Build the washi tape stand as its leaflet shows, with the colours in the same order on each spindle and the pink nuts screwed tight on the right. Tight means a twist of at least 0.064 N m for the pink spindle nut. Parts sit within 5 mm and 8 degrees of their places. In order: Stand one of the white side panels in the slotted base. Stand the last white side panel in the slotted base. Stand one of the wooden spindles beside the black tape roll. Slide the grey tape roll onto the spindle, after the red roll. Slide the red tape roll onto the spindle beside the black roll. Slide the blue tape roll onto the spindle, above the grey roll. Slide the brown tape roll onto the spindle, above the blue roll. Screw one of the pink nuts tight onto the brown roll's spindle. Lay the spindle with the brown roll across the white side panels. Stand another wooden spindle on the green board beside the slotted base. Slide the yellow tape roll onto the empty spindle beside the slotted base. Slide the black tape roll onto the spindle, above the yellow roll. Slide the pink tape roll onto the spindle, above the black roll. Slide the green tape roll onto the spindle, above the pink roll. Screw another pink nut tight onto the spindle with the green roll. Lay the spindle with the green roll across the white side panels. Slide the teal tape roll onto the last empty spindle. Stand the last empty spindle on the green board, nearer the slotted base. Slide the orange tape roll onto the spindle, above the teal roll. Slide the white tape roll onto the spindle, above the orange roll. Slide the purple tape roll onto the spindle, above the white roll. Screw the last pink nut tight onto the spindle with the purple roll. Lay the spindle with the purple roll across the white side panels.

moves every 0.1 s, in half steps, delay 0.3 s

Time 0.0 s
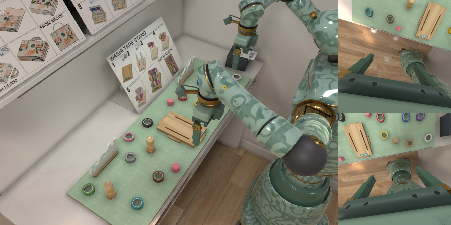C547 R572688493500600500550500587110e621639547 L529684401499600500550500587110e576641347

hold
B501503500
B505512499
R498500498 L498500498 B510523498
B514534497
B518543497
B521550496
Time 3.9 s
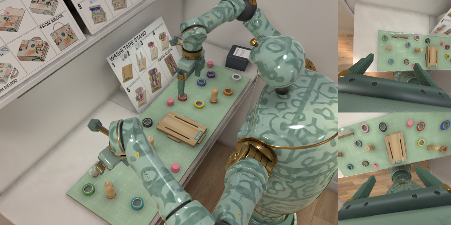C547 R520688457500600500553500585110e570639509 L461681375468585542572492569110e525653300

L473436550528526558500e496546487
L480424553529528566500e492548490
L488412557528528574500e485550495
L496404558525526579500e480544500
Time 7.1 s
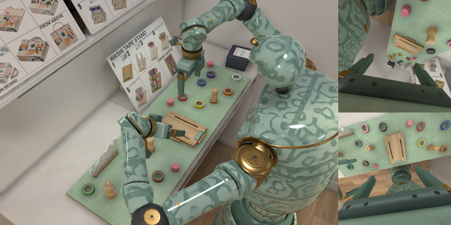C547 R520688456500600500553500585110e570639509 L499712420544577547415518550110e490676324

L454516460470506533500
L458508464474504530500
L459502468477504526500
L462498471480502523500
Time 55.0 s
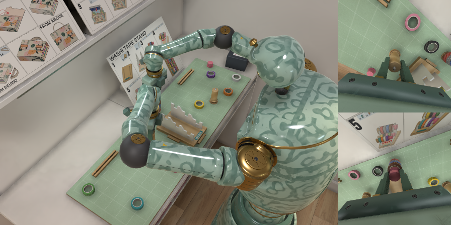C547 R486738492500600500562500578028e556672510 L483741441500600500519500598028e479670371

hold
R500508500
hold
R502508500500506500500
R502508500500544500500
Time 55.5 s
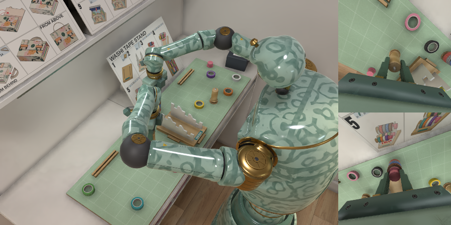C547 R487739492500600500562500578028e556672510 L483741441500600500519500598028e479670371

R502508500500584500500
R502508500500604500500
R502508500500608500500
R502508500498606500500
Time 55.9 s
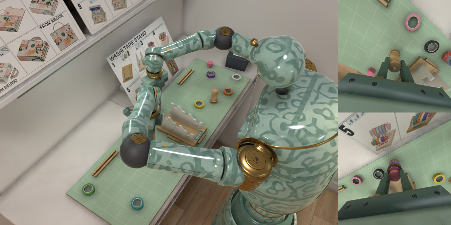C547 R487739492500600500584500555028e556673511 L483741441500600500519500598028e479670371

R502508500498606500500e497518504
R502508500500606498500e500518502
R502508498500608500500
R502508498500606500500
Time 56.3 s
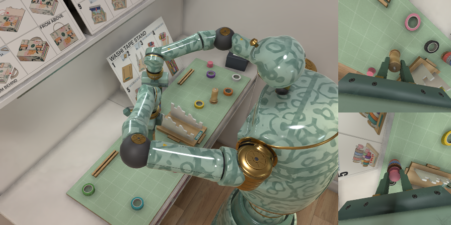C547 R487739492500600500597500477028e557674511 L483741441500600500519500598028e479670371

R502508498498606500500
R500508500498608500500
R500508498500608500500
R500508498500606500500
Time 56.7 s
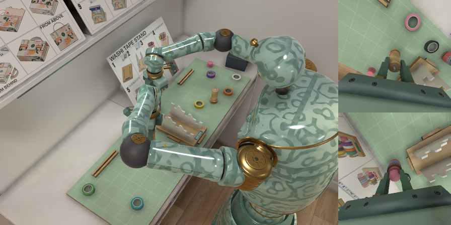C547 R487739492500600500551500414028e557676512 L483741441500600500519500598028e479670371

R500508500498608500500
R500508500498608500500
R500508498500606500500
R500508498500606500500
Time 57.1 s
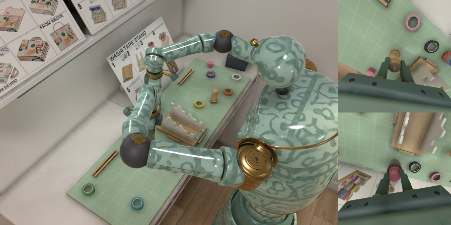C547 R487739492500600500473500404028e557678512 L483741441500600500519500598028e479670371

R500508500500606500500e502524502
R500508500498606500500
R500508500498608500500
R500508500500608500500
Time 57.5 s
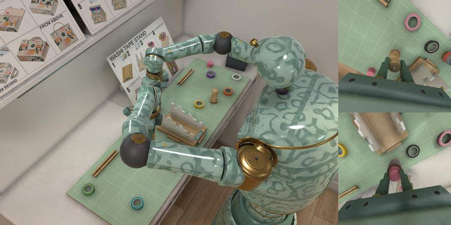C547 R487739492500600500412500452028e557680512 L483741441500600500519500598028e479670371

R500508500500608500500
R500508500500608500500
R500508500500606500500
R502506502500606500500
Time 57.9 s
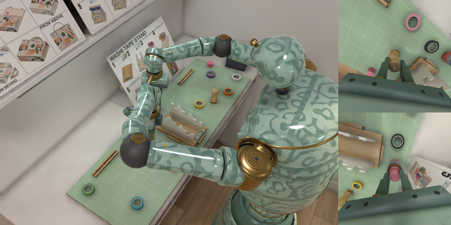C547 R487739492500600500405500531028e557683512 L483741441500600500519500598028e479670371

R502504502500600500500
R502504500500562500500
R502504500500522500500
hold
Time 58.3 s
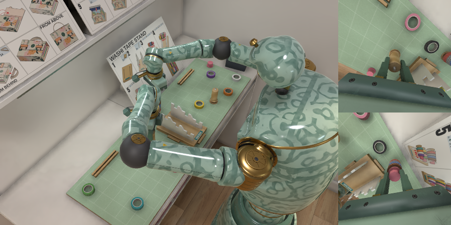C547 R487739492500600500454500589028e557686512 L483741441500600500519500598028e479670371

hold
R500504500500500500510
hold
hold
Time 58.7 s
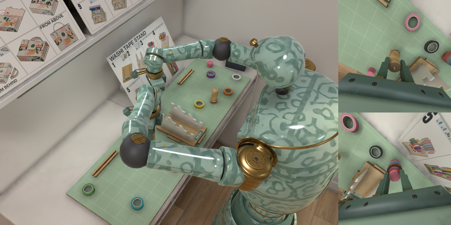C547 R487739492500600500463500593028e557687512 L483741441500600500519500598028e479670371

hold
R502496498500476500500
R502494498500432500500
R502494500500400500500
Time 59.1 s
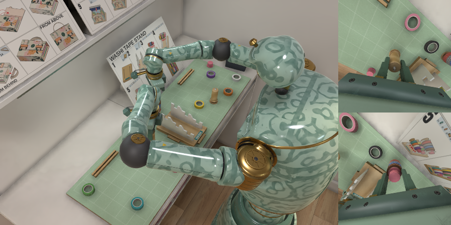C547 R486740492500600500463500593038e557687512 L483741441500600500519500598028e479670371

R502496500500390500500
R502498500502390500500
R502498500502390500500
R502500500500390500500
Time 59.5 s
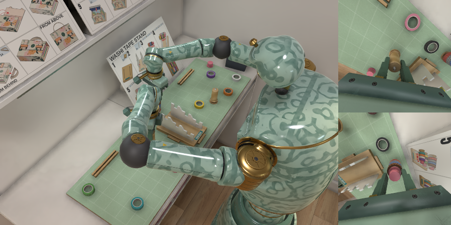C547 R487739492500600500414500551038e557684512 L483741441500600500519500598028e479670371

R500498500500390500500
R500498498500390502500
R502498498500390500500
R502498500500392500500
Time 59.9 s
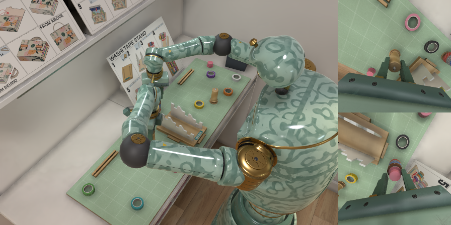C547 R487739492500600500405500470038e557680512 L483741441500600500519500598028e479670371

R500498500500392500500
R502500500500390500500
R502498500500390500500
R500498500500390500500
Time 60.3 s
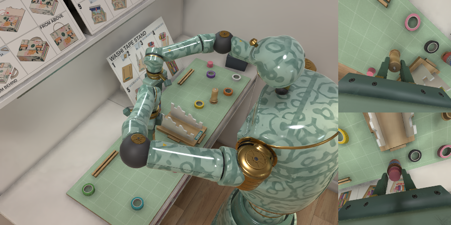C547 R487739492500600500458500409038e557678512 L483741441500600500519500598028e479670371

R500498500500390500500e498498498
R500498500500390502500
R502500500500390500500
R500498500500390500500
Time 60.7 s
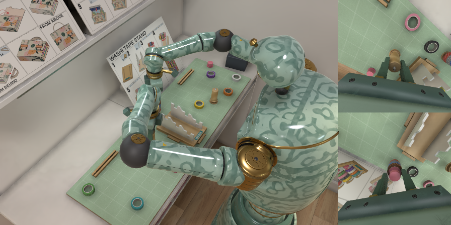C547 R487739492500600500539500408038e556676511 L483741441500600500519500598028e479670371

R500498498500390500500
R500500498500390500500
R500500500500390500500
R500498498500392500500
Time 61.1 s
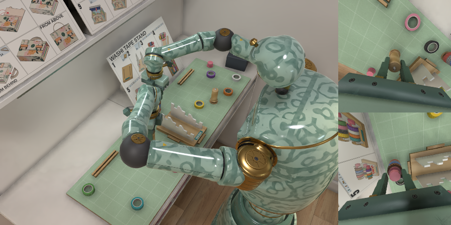C547 R487739492500600500595500468038e557674511 L483741441500600500519500598028e479670371

R502498498500390500500
R502498498500414500500
R500498500500460500500
hold
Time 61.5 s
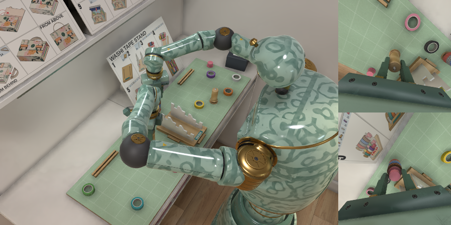C547 R487739492500600500587500549038e556673511 L483741441500600500519500598028e479670371

hold
hold
R502500500500500500462
hold
hold
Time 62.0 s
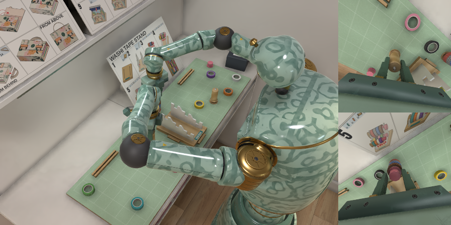C547 R487739492500600500577500564038e556672510 L483741441500600500519500598028e479670371

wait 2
R502504498
R502506500500526500500
R502506500500570500500
R502508500500600498500
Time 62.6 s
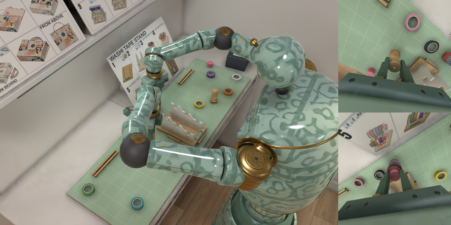C547 R487739492500600500577500564028e556672511 L483741441500600500519500598028e479670371

R502508500500610498500
R502508498500610500500
R502508498500612500500
R502508498498612500500e503518507
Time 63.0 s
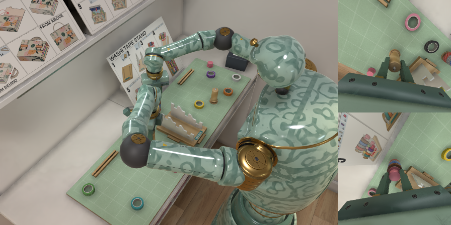C547 R487739492500600500600500504028e556673511 L483741441500600500519500598028e479670371

R502508498498612500500e501522506
R502508498498610498500
R502508498498610498500
R502508498500610500500
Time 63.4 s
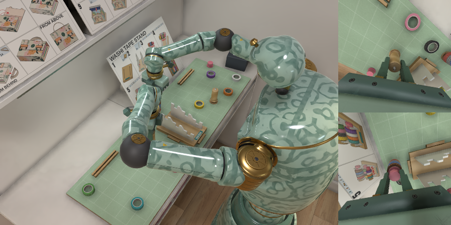C547 R487739492500600500569500428028e557676512 L483741441500600500519500598028e479670371

R502508498498612500500
R502508498498612500500
R500508498498612500500
R500508498498612500500
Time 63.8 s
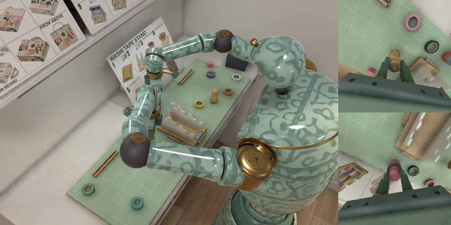C547 R487739492500600500493500400028e557677512 L483741441500600500519500598028e479670371

R500508498498610500500
R500508498498610500500
R500508498498612500500
R500508498498612500500
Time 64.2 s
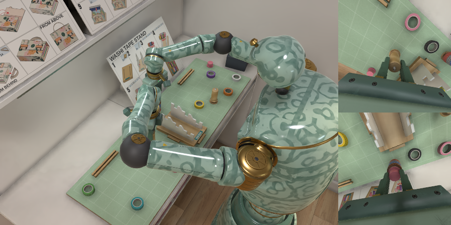C547 R487739492500600500422500438028e557679512 L483741441500600500519500598028e479670371

R500508498498612500500
R500508498500610500500e500526500
R500508500500610500500
R500506500498612500500
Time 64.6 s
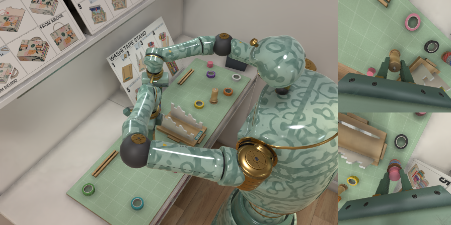C547 R487739492500600500402500517028e557682512 L483741441500600500519500598028e479670371

R500504500498610500500
R500504500500586500500
R500504500500542500500
hold
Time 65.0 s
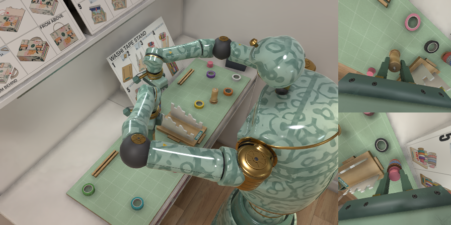C547 R487739492500600500447500585028e557686512 L483741441500600500519500598028e479670371

hold
R502504500500500500510
hold
hold
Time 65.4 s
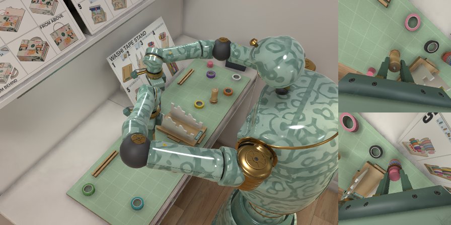C547 R487739492500600500463500593028e557686512 L483741441500600500519500598028e479670371

R500498498
R500496498500494502500
R500496500500454502500
R502496500502412500500
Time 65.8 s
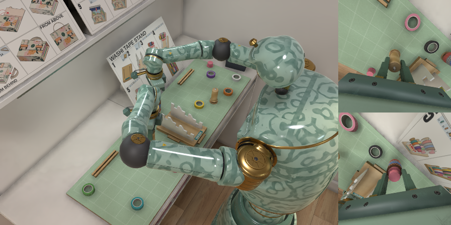C547 R487740492500600500463500593038e557687512 L483741441500600500519500598028e479670371

R502496500502394500500
R502496498500392500500
R502498500500390500500
R502500500500390500500
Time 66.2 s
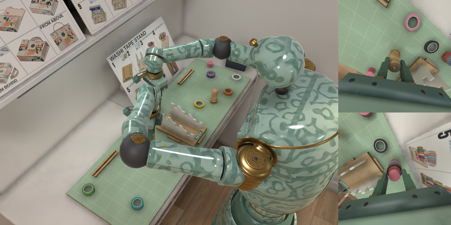C547 R487739492500600500420500560038e557684512 L483741441500600500519500598028e479670371

R502498500500390500500
R500498500500390500500
R500498500500390500500
R500498500500390500500
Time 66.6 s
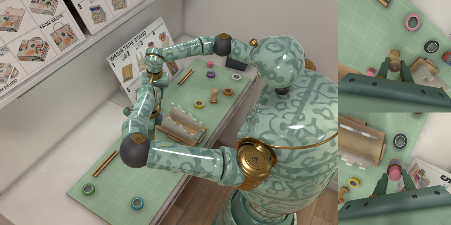C547 R487739492500600500402500480038e557681513 L483741441500600500519500598028e479670371

R502498500500390500500
R502500500500390502500
R500498500500392502500
R500498500500390500500
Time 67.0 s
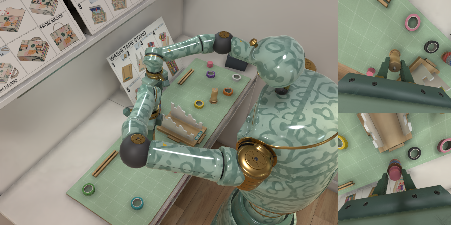C547 R487739492501600500449500414038e557678512 L483741441500600500519500598028e479670371

R500498498500390500500
R500500500500390500500
R500498500500390500500
R500498498500392500500
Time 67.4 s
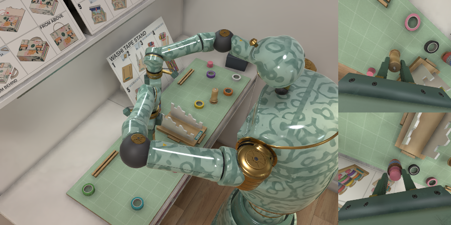C547 R487739492500600500530500405038e557676512 L483741441500600500519500598028e479670371

R500498498500390500500
R502500500500390500500
R502498500500390502500
R502498498500390500500
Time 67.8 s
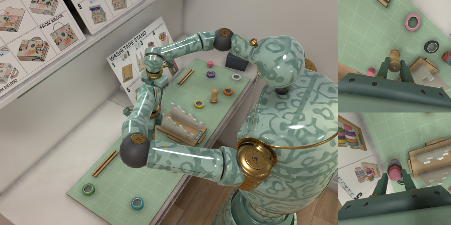C547 R487739492501600500591500458038e556674511 L483741441500600500519500598028e479670371

R500498498500390500500
R500500498500398500500
R502500500500436500500
R502498500500478500500
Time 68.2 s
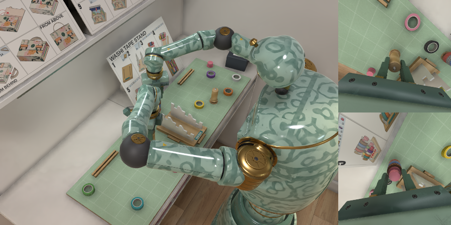C547 R487739492500600500592500539038e556672510 L483741441500600500519500598028e479670371

hold
hold
R500498498500502500462
hold
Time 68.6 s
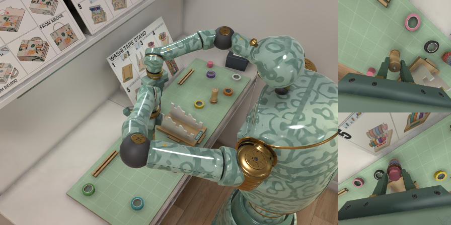C547 R487739492500600500577500564038e556672510 L483741441500600500519500598028e479670371

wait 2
R500500500
R500504500
R502506500500508500500
R502508500500546500500
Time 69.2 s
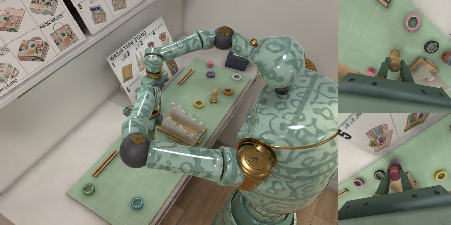C547 R487739492500600500577500563028e556672510 L483741441500600500519500598028e479670371

R502508500500588500500e503518507
R502508500500606500500
R502508500500610500500
R502508500500610500500
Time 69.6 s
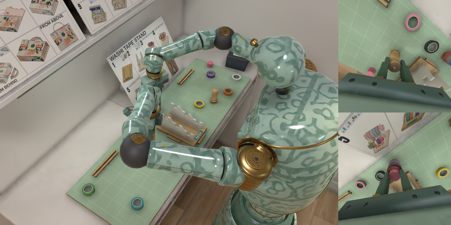C547 R487739492500600500590500543028e556673510 L483741441500600500519500598028e479670371

R502508500500612500500
R502508500500612500500
R502508500500612500500
R502508498500610500500
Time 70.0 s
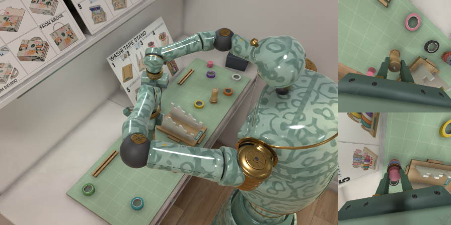C547 R487739492500600500593500463028e556675511 L483741441500600500519500598028e479670371

R502508498500610500500
R502508500500612500500
R502508500498612500500
R502508500498612500500
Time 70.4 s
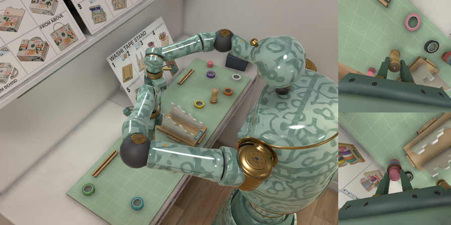C547 R487739492500600500535500406028e557676512 L483741441500600500519500598028e479670371

R500508498500612498500
R500508498500612498500
R502508498500612500500
R502508500498612500500e501524504
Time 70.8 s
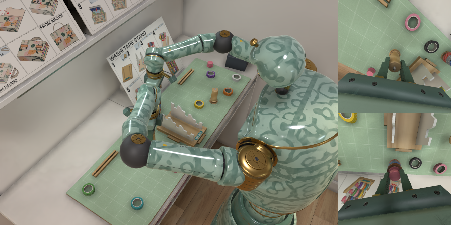C547 R487739492500600500453500411028e557678512 L483741441500600500519500598028e479670371

R500508500498610500500
R500508500500610500500
R500508500500612500500
R500508500498612500500
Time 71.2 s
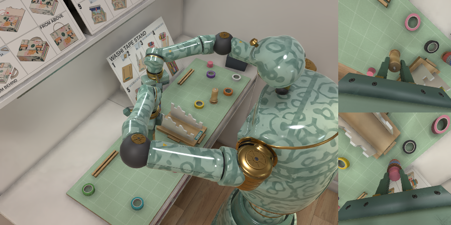C547 R487739492500600500403500476028e557682512 L483741441500600500519500598028e479670371

R500508500498610500500
R502506500500610500500
R502504500500604500500
R502504500500566500500
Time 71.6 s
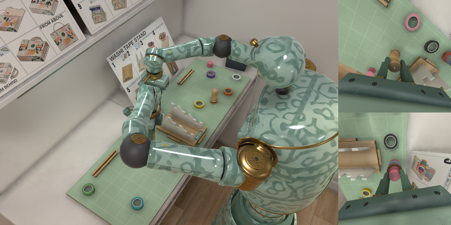C547 R487739492500600500417500556028e557684512 L483741441500600500519500598028e479670371

R500504500500524500500
hold
hold
R502504500500500500510
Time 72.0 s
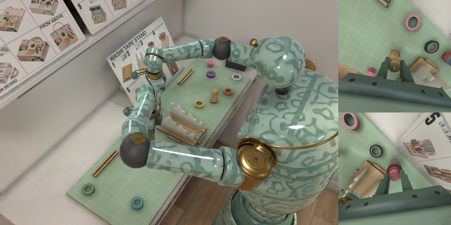C547 R487739492500600500462500593028e557686512 L483741441500600500519500598028e479670371

hold
hold
hold
R500498498500492500500
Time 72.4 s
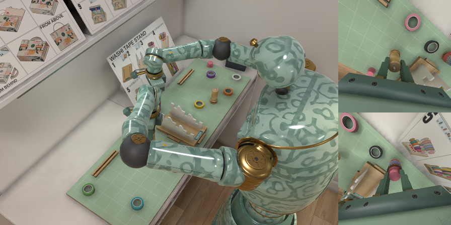C547 R487740492500600500463500593038e557686512 L483741441500600500519500598028e479670371

R500496500500454500500
R502496500500412500500
R502496500500394500500
R502498500500390502500
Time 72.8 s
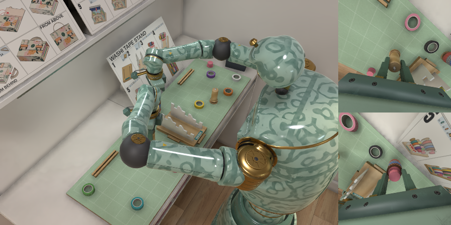C547 R487740492500600500456500590038e556685512 L483741441500600500519500598028e479670371

R502498498500390500500
R502500500500392500500
R500498500500390500500
R500498500500390500500
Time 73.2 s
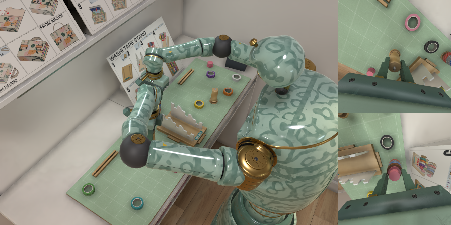C547 R487740492500600500405500531038e557682512 L483741441500600500519500598028e479670371

R500498500500390502500
R502498500500392502500
R502498500500390500500
R502500500500390500500e498496498
